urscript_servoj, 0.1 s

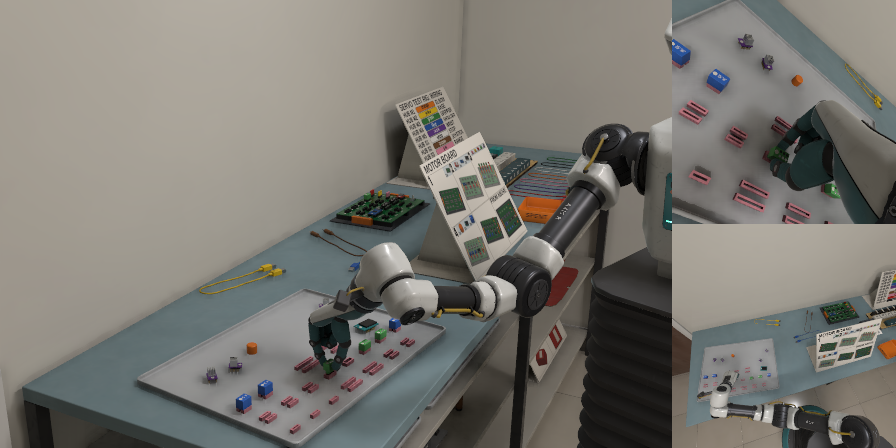R joints 51 5 61 -33 -95 69, 616 -373 34, 0 0 -100, 21 -98 0, 3, tips 15 34 124, 16 60 125, 7 44 74, -10 41 66, -21 39 59. Torso joints 280. Base. Camera 1488 589 722, -64 -70 -31, -73 68 0
servoj([0.8842, 0.0799, 1.0642, -0.5685, -1.6528, 1.2035])
rq_move(247)
set_thumb([0.015, 0.034, 0.124])
set_index([0.016, 0.060, 0.125])
set_middle([0.007, 0.044, 0.074])
set_ring([-0.010, 0.041, 0.066])
set_little([-0.021, 0.039, 0.059])
set_torso([0.280])
set_base([0.000, 0.000, 0.0000])

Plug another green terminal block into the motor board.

servoj([0.9174, 0.0991, 1.0828, -0.5519, -1.6935, 1.1604])
rq_move(255)
set_thumb([0.016, 0.047, 0.120])
set_index([0.018, 0.047, 0.120])
set_middle([0.007, 0.044, 0.071])
set_ring([-0.010, 0.041, 0.063])
set_little([-0.021, 0.039, 0.057])
set_base([0.000, 0.000, 0.0001])
